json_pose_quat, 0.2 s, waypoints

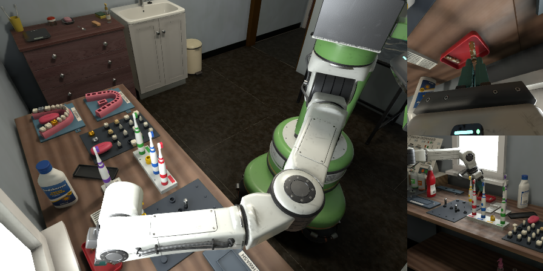R 948 -303 64, 29 -29 -91, 71 71 0, 9. Camera 1027 38 711, -61 -39 -68, -55 84 1
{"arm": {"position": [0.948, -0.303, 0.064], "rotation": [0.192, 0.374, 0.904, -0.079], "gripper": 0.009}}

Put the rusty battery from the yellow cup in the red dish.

{"arm": {"position": [0.948, -0.302, 0.057], "rotation": [0.192, 0.373, 0.904, -0.079], "gripper": 0.025}}
